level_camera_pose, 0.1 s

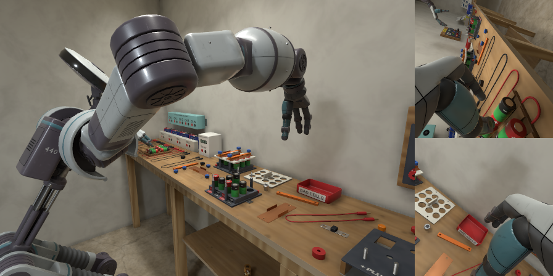R 303 152 787, 0 100 0, 70 0 72, 119, tips 21 -14 152, 30 130 154, 6 130 155. L -440 384 1639, 58 76 28, -57 14 81, 22, tips 21 -29 153, 22 -87 155, 9 -54 92. Base. Camera 464, -1 20 98, 100 3 0
R576538447500600500570500572119t500500500i500500500m500500500 L390596660558576528443514581022t500500500i500500500m500500500 B500500500

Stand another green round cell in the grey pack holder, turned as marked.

L383600667563571531443514581022
